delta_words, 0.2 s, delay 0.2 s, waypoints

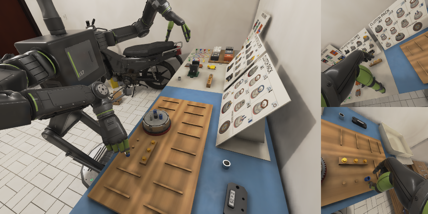R -165 436 340, 1 100 0, 53 -1 -85, 16, tips 15 25 124, 15 69 125, 7 43 74, -10 40 66, -21 39 60. L 79 188 864, 0 100 0, -97 0 24, 96, tips 15 12 123, 21 -106 124, 4 -106 125, -13 -107 122, -28 -104 102. Base. Camera 505, -4 60 80, 100 7 0

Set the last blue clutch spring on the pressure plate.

R right 1 down 30 tipaway 0 open 1t500500500i500500500m500500500r500500499l501500499 L away 1 B500500500
